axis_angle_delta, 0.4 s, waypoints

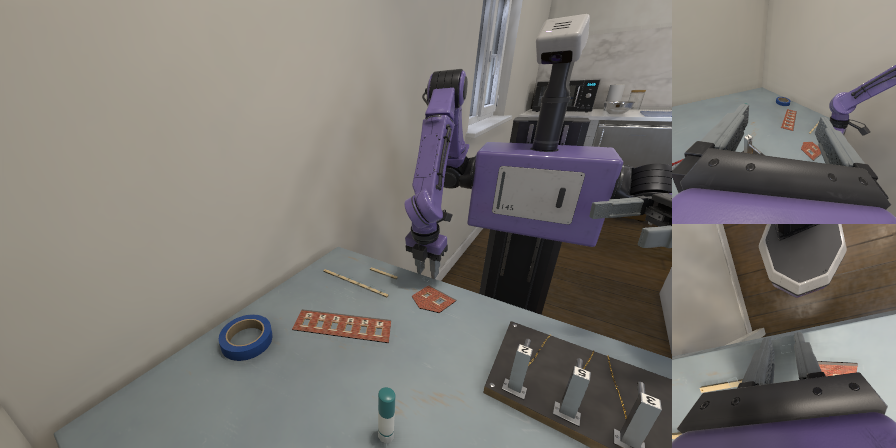R 384 -211 27, -26 4 -96, 14 99 0, 31. L 511 120 289, 48 -87 -7, -88 -48 -1, 94. Camera 1126 -15 514, -76 -50 -41, -53 84 -5

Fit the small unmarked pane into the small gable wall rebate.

right position: 0.1 0.0 -1.1; rotation: -0.05 -0.96 -0.28 0.3; gripper: 2.5
left position: 0.0 0.0 0.0
